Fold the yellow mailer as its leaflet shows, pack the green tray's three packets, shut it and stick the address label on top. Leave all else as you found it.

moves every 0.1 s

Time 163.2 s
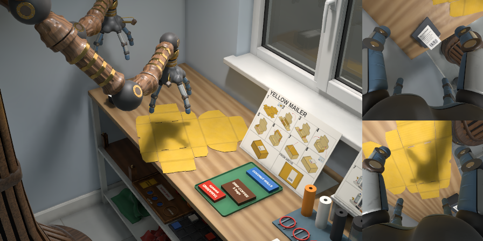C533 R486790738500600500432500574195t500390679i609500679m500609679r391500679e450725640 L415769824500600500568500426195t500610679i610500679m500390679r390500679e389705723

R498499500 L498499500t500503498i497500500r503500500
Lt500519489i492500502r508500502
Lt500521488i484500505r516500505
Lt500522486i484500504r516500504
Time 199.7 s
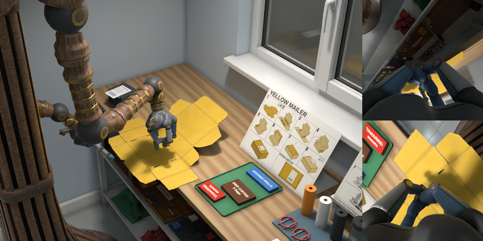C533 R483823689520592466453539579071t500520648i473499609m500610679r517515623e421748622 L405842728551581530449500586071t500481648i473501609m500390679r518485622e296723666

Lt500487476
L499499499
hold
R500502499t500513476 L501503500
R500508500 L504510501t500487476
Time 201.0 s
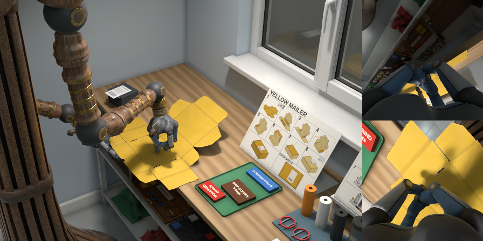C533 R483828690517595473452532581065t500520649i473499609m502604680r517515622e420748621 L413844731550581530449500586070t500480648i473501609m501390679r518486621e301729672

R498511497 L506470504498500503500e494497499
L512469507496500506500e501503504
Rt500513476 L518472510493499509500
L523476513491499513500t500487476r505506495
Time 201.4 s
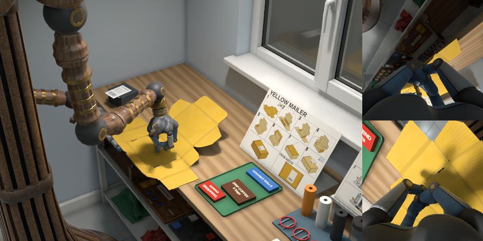C533 R483829690517595473452532582065t500520648i473499609m502604680r517515622e420749620 L416832733543587526450499586070t500481649i473501608m504391679r518485622e301730673

Rt500513476 L527480516489499517500
L530485517488499519500t500487476e558532527
L531491518488499519500e568530526
L531498518490498517500e565525534
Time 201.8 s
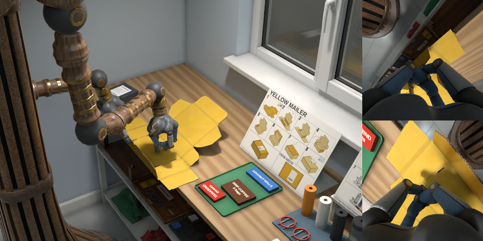C533 R483829691517595473452532582065t500519649i473499608m502604680r517515622e420748620 L427826739519598511451500587070t500480649i473501609m505391679r518485621e323742684

Rt500513476 L529503518491498514500
L524507515493498511500t500487476
Rt500513476 L515506512495498509500
Rr505494496 L499499507t500487476
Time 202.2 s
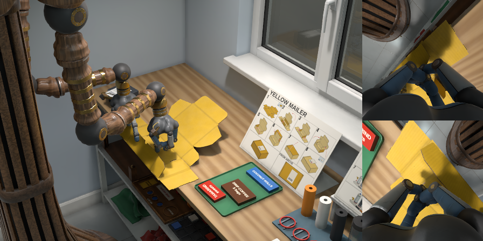C533 R484829691517595473451532582064t500520649i473499609m502604680r517515622e420748620 L435828744501600500451500587071t500480648i473501609m506390679r518486621e341748699

L484494505
L470494506
Rt500513476 L463498510
L459505514t500487476
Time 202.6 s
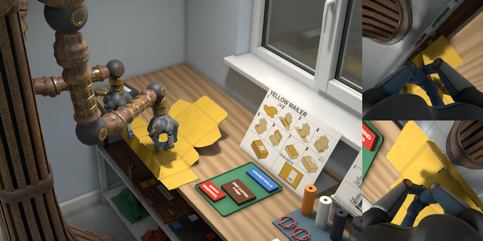C533 R484829690517595473451532582065t500520648i473499609m502604680r518515622e420748620 L424826747501600499450501586073t500481649i473501608m502388678r518486621e335746694

Rt500513476 L458510516
L460514516
L465515516
L473513514t500487475
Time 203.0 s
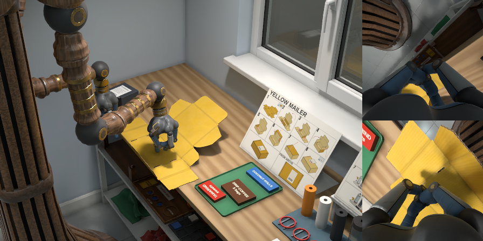C533 R484829691517595473452532582065t500519649i473499608m502604680r518515622e420748620 L407832754501600499449501586071t500480649i473501609m500390679r518486621e329744688

Rt500513476 L482510510t500487476
L491505505t500487476
Rt500513476r505494495
Lt500487476
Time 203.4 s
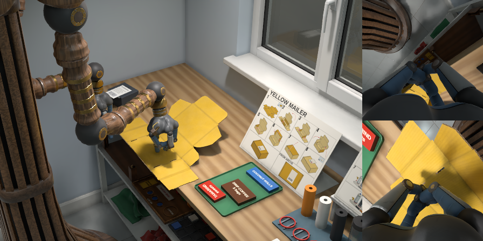C533 R483829691517595473452532582064t500520649i473499609m502604680r518515622e420748620 L402834757501600500449501586071t500480648i473501609m500390679r519486621e328744688

hold
L503500501
Rt500513476 L509502507
L515501513t500487476
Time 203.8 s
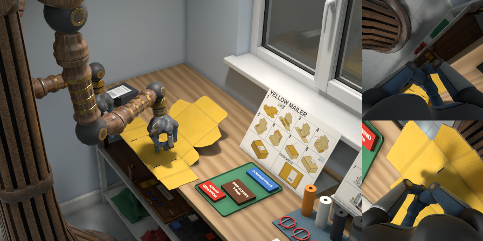C533 R483829691517595473452532582065t500520648i473499609m502604680r518515622e420748620 L404835758500600500449500586071t500481649i473501608m500390679r518486621e329744689

Rt500513476 L522494518
L528490518
L533489510
L535491500t500487476
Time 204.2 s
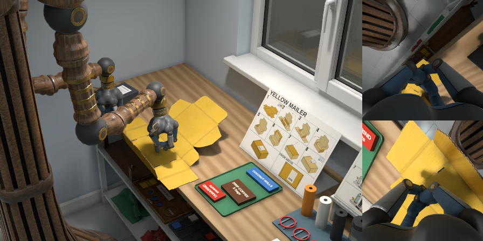C533 R483829691517595473452532581064t500519649i473499608m502604680r518515622e420748620 L415832765500600500449500586070t500480649i473501608m501391679r519486621e337747698

Rt500513476 L534493488
L530495478t500487476r505506495
Rt500513476 L522499470
L513503466
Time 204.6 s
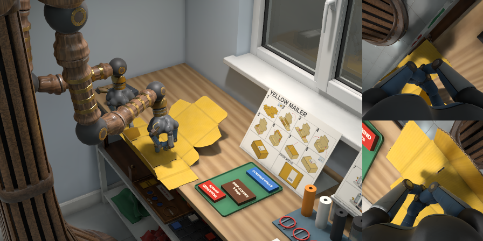C533 R484829691517595473451532581064t500520649i473499609m502604680r518515622e420748620 L429830757500600500449500586068t500480648i473501609m501392680r519486620e341748702

L503507467
L496510472t500487476
Rt500513476 L493510477
R498507496 L493507485t500487476
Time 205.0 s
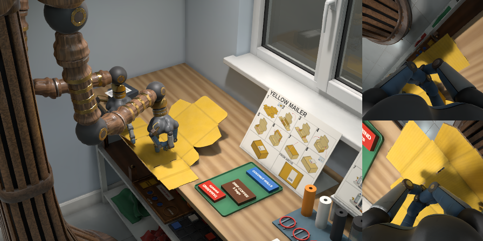C533 R484829691517595473451532582064t500520648i473499609m502604680r518515621e420748620 L428834744500600500449500586069t500481649i473501608m499392679r519486620e337747698

R498497496493501497500 L499500500
R500486493496502498500 L504495512
R505475483501505499500t500513476 L506491522
R508475467507510501500 L503489527t500487476
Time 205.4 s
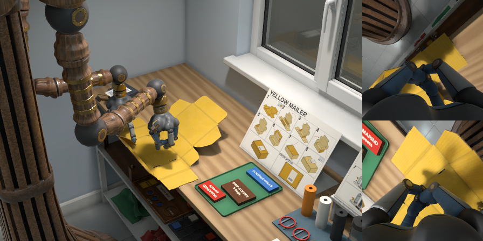C533 R485823687516595473455532583070t500519649i473499608m500609679r518515621e418749618 L430832749500600500449500586070t500480648i473501608m500390679r519486620e338748699

R512487451511515503500t500513476 L495491530
R515500442514520504500 L491491531t500487476
R516507444515524506500t500513476 L496482526503500501500
R516511454515527508500 L505472518505500503500
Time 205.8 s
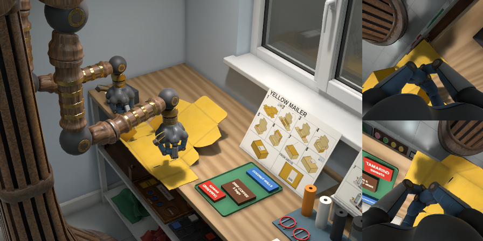C533 R490821665503599490480510597070t500520648i473499609m500609679r518514621e408749606 L428827761500600501449499586070t500480648i473501609m500390679r519486620e341748703

R515514470515528511500 L514466508507500504500
R513516484514529513500 L522465498508500505500t500487476
R511514492513529514500t500513476 L526469485509500506500
R507512497513528515500 L528476476510500507500t500487476
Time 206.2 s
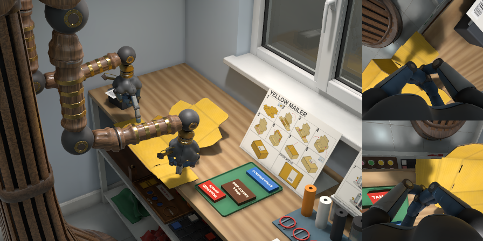C533 R495827658487599511518491598070t500520648i473499608m500609679r518514621e411749608 L434813763494599511449488585071t500481649i473501608m500390679r519486620e347749707

R504507502511528518500t500513476 L527489469511500507500
R501503507508528520500 L527499466511500506500
R501498513506527522500 L525508465510500506500r505506496
R501495516505525523500 L521515469508500505500t500487476
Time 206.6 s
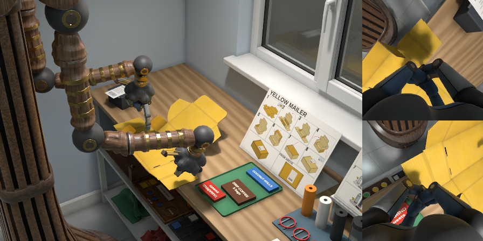C533 R497829661468587537565492575070t500520649i473499608m500609679r518514621e420749611 L448810748483594529452467581070t500480648i473501608m500390679r519486620e357749712

R502493517505523522500t500513476 L514522480505500503500r505506495
R502493516504521520500 L506526491502500501500t500487476
R502493513503516515500t500513476r505494496 L500523497
R501494509502511510500 L498516499
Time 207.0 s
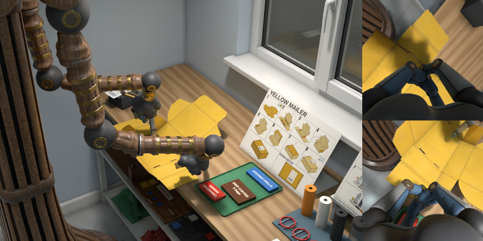C533 R498826669458573553585511552070t500520648i473499609m500609679r518514621e428748614 L452821742479592534453460579070t500480648i473501609m500390679r520486620e362748714

R499497504501505505500 L498508500
Rr505494495 Lt500487476
Rt500513476
Lt500487476
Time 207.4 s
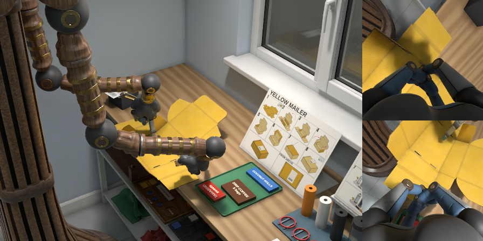C533 R498825670457571556587515548070t500520648i473499609m500609679r519514621e429748614 L452823742480592534453461579070t500480648i473501608m500390679r520486619e362748714

Rt500513476
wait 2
R498500501 L499499501t500487476r505506495
Rt500513476
Lt500487476
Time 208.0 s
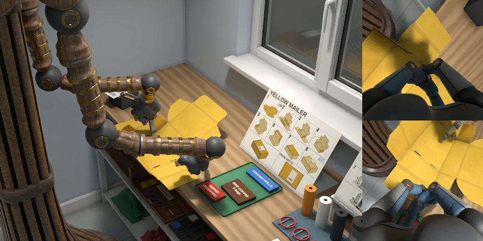C533 R498826670457571556586515548070t500520648i473499609m500609679r519514621e429748614 L452823743480592533453461579070t500480648i473501608m500390679r520486619e362748714

Rt500513476
L498500500
R498499502501502503500 L498504500
R496499505501504507500 L497509500t500487476
R496498509501507511500t500513476 L497512500
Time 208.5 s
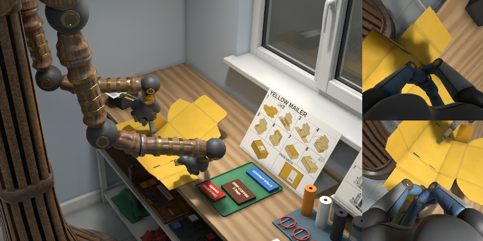C533 R497825671455568558587519546070t500520649i473499608m500609679r519514621e430748614 L452825743480592533453461579070t500480648i473501608m500390679r520486619e362748714

R496498511501509514500 L498513500t500487477
R496499511502508514500t500513476 L499512500t500487477
R497500509502507512500 L497515500t500487476r505506495
R495500510501505507500 L496515501
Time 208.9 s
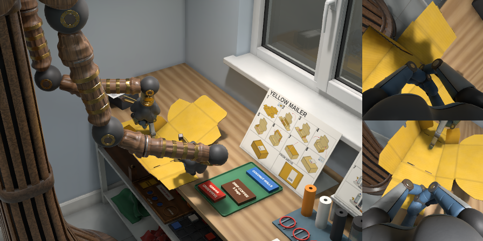C533 R496825676450558564587534537070t500520648i473499608m500609679r519514620e435747616 L452828742482593531453464580066t500480648i473501608m502394680r520486619e361748714

R492500514
R489501516500499498500t500513476 Lt500487476
R487502514501497495500
R486504505503493489500t500513476
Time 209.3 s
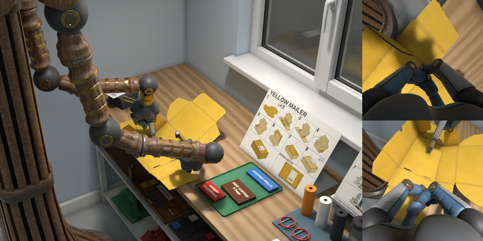C533 R491826682450557565587535536072t500520648i473499609m499611678r519514620e432747616 L452829743485595528452468582065t500480648i473501608m502395680r520486619e360748714

R488506494505489482500
R490510487504484477500 L496510499t500487476r505506495
R493512484503481474500r505494495
R498511485502479473500t500513476
